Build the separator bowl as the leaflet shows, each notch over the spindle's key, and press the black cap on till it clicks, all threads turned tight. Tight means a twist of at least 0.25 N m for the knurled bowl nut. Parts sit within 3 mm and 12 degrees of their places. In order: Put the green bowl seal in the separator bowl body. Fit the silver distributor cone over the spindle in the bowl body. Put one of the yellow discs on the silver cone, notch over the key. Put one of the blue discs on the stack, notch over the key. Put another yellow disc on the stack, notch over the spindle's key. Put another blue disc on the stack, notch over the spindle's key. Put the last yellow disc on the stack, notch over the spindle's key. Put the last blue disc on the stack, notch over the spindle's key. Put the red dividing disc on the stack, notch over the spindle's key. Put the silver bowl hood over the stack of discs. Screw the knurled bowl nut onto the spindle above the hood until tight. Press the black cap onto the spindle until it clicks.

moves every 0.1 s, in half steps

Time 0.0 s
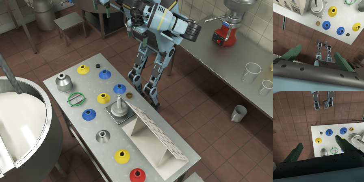C552 R446749599500600500573500432110e412715665 L504749531500600501427500568110e575718518

hold
B500501500
B501503499
B503507498
B504511497
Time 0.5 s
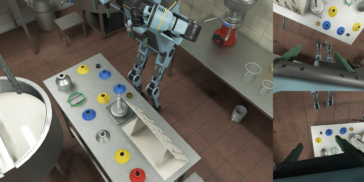C552 R446749598500600499573500431110e413715664 L504749530500600501427500568110e576718516

B505514497
B506517496
B508521495
B509524494
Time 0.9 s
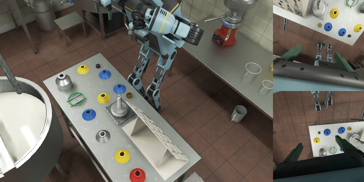C552 R449749592500600499572500431110e417715658 L506749523500600501428500569110e578718509

B509526493
B510528492
B511531492
B512533492
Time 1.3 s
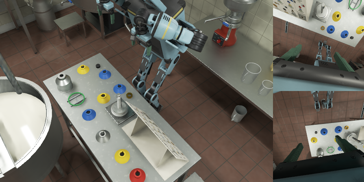C552 R454749582500600500570500429110e423715649 L510749512500600501429500571110e581718496

B513534491
B513536491
B513537491
B514538490
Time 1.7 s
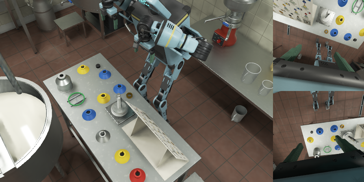C552 R460749569500600500568500427110e431715637 L514749497500600501431500572110e584718480

B514538490
B514538490
B514538490
B514538490
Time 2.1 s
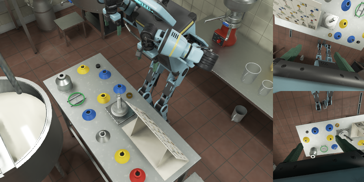C552 R466749555500600500566500425110e439715624 L517749482500600501433500575110e587718462

B514537491
B513537491
B513535491
B512533492
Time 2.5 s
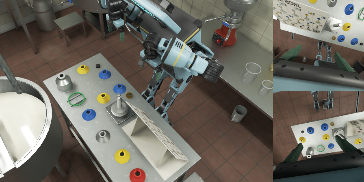C552 R472749542500600500564500423110e446715611 L521749467500600501436499576110e590718445

B511531492
B511529493
B510526493
B509524494
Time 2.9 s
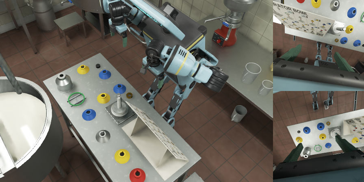C552 R476749531500600500562500422110e452715601 L523749455500600501437499578110e592718431

B507521495
B506517496
B505514496
B504511497
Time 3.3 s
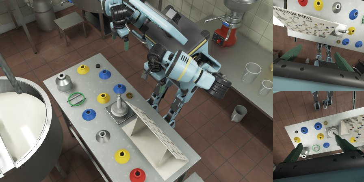C552 R478749524500600500561500421110e455715594 L524749447500600501438499579110e593718423

B503508498
hold
hold
hold
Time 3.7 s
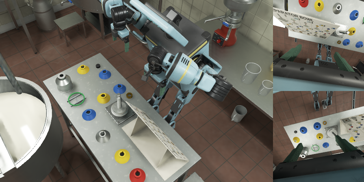C552 R479749522500600500561500421110e456715593 L525749445500600501439499579110e593718421

hold
hold
hold
R482524494501508498460 L518520476
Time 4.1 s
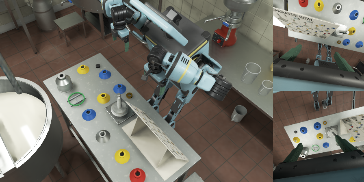C552 R478749522500600500561500421110e456715593 L525749446500600501439499579110e593718421

R463550490504520495460 L537540450
R446574482506532489460 L554556428
R435584476507540488460e474540495 L562564417e577562470
R432590477506548485460e475540496 L566568412e580566477
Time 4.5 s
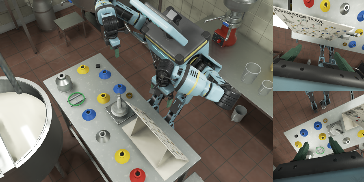C552 R468763519507600503542500409060e451722592 L535761432500600501439499579110e606729414

R433588480505556484472e474544495 L565564416e575566484
R431588478503560482500e474548498 L553554432e560556490
R432588477500562480500e476550499 L540540450e542538497
R431588478498562479500e478550503 L520522473
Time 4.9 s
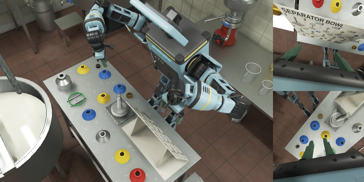C552 R453783514522598500499500400032e445733591 L547773417500600501439499579110e620742412

R431584478497562480500 L506506492
R433584480494562481500
R431584478492562481500
R431584478489562482500
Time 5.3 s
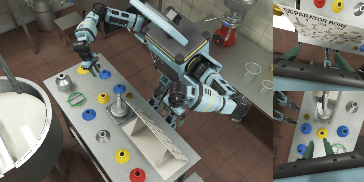C552 R438802510533593483453500412032e441744593 L548774416500600501439499579110e621742412

R430588477488562483500
R427588478485558486500e492550511
R427590478484554488500e494550508
R430590480484550491500
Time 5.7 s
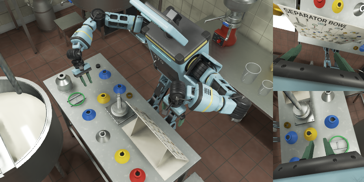C552 R422821505531586460420501440032e439756594 L548773416500600501439500579110e621742412

R436590482488542493500
R454576485490530497500
R476560492493518500500
R491532496
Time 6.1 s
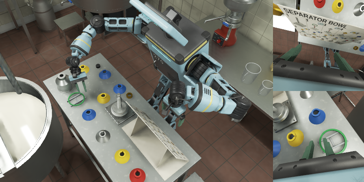C552 R412839503523582448408501461032e438767593 L548773416500600501439500579110e621742412

hold
hold
hold
hold
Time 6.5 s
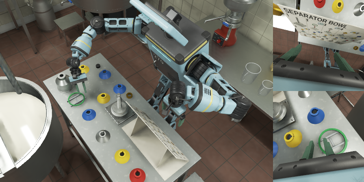C552 R412840503522582447408500461032e438768593 L548773416500600501439499579110e621742412

R502516497
R505534496
R504540498
R501532498
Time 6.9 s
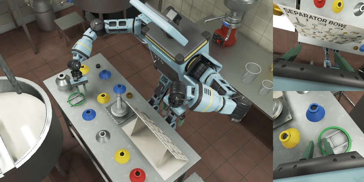C552 R412847502522582447408500461032e438771592 L548774416500600501439500579110e621742412

R500522500
R500514500
R500506500
hold
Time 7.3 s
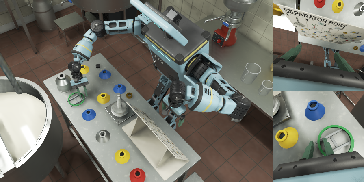C552 R413849502522582447408500461032e438773591 L548773416500600501439500579110e621742412

R500500500500500500468
hold
hold
hold
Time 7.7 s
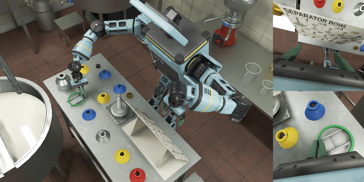C552 R413849502522582447408500461006e438773591 L548773416500600501439500579110e621742412

hold
hold
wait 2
R503478500e499480504
R510452497
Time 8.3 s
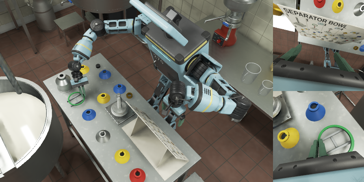C552 R413846502522582447408500461006e438772591 L548774416500600501439500579110e621742412

R532428491
R558418486
R576412479
R582414477
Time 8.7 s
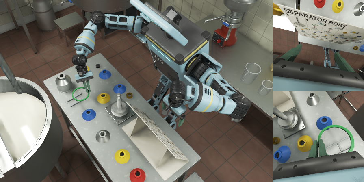C552 R426828498522582447408499462006e438760596 L548773416500600501439499579110e621742412

R584414475e509432504
R585416476501500498500e511432498
R586416475
R586420475
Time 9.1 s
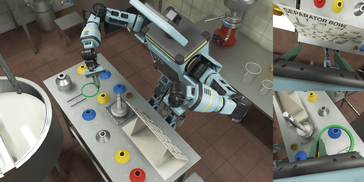C552 R445809493522582447408500462006e441746596 L548774416500600501439500579110e621743412

R592424474
R599438472
R606450469e524436461
R610466467
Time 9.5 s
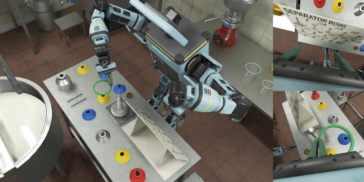C552 R467796486522582447408500462006e445733590 L548773416500600501439500579110e621742412

R612486467
R608510469
R578544476
R544574488
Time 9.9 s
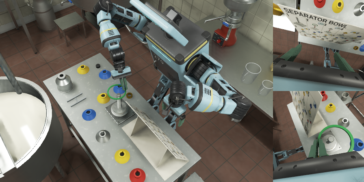C552 R487802480522582447408500461006e452722576 L548774415500600501439499579110e621742412

R518586496501500498500e500518450
R503588500e479552464
R500588500e463578480
R500584500e461594488 Le500500500
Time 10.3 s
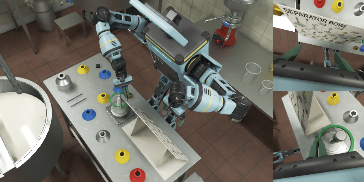C552 R488821480523582448408501461006e448732567 L548774416500600501439500579110e621743412

R498574499e470578493
R497562500
R499538502
R500510500
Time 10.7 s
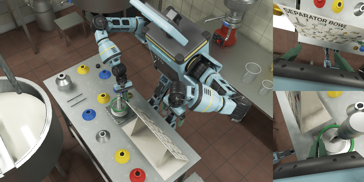C552 R488832480522582447408500462006e444746565 L548774415500600501439500579110e621742412

hold
hold
hold
R500508497501500498500
R501516496502500494500e495522496
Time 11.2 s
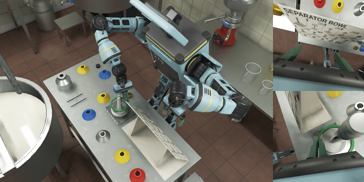C552 R488833479523582448408501462006e444746565 L548773416500600501439500579110e621742412

R501520496503500490500e493530500
R501520496504500488500e494530498
R501516496504500491500
R500520500503500492500
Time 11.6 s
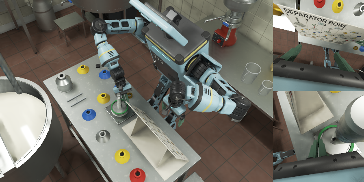C552 R488837479529582450408509462006e443752565 L548774416500600501439500579110e621743412

R500510500
R500504500
hold
hold
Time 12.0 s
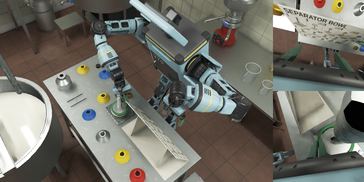C552 R488838479530581450408511462006e442753565 L548773416500600501439499579110e621743412

R500500500500500500513
R500496503
R495472516
R489446532500500500540
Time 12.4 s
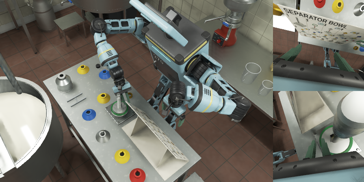C552 R487834481530581450408511462026e442752567 L548774415500600501439499579110e621743412

R485428546500502500540
R483420552500504500533e498452579
R489408534499504502500e506446565
R494400511500506503500e513448540
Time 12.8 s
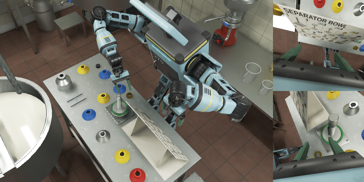C552 R484815489528581449407510465066e442742582 L548773416500600501439500579110e621742412

R495398494500508503500e515456524
R487402480500508503500e516460515
R468416459499508502500e514468491
R454440438499508502500
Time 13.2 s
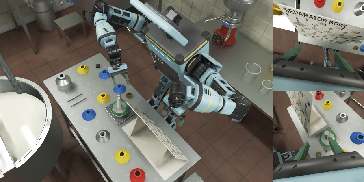C552 R479796483523582447405508471066e445733584 L548773416500600501439500579110e620743412

R443458422498510503500
R438484419500512503500
R436494415500510503500
R435500414499510504500
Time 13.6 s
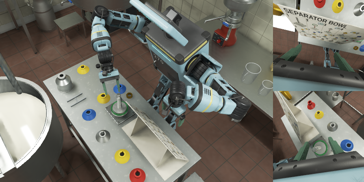C552 R466792465517582446403506478066e446734572 L548774416500600501439500579110e621743412

R436512415498512503500e513516430
R437524418496512505500e513526430
R440544423498512506500e512540431
R446560432499510504500e514546435
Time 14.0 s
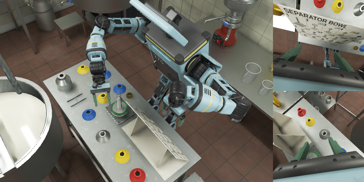C552 R453799448511582444401503486066e449741557 L548773416500600501439500579110e621743412

R456578445499510504500
R465590456498510503500
R475600464498510503500
R483600462499508504500
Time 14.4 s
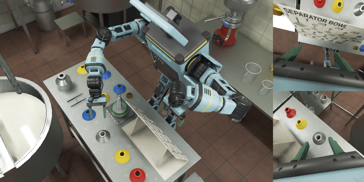C552 R446818439505582443400501493066e451753545 L548774416500600501439500579110e621743412

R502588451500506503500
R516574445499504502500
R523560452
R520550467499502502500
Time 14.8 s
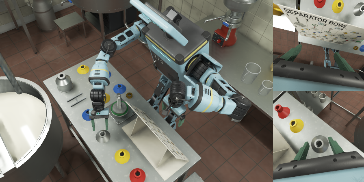C552 R449834428503582443400501495066e458766534 L548774415500600501439500579110e621743412

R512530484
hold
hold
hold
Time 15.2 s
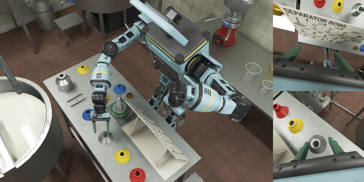C552 R450836427503582443400500496066e461769531 L548773416500600501439500579110e621742412

hold
hold
hold
R485484524
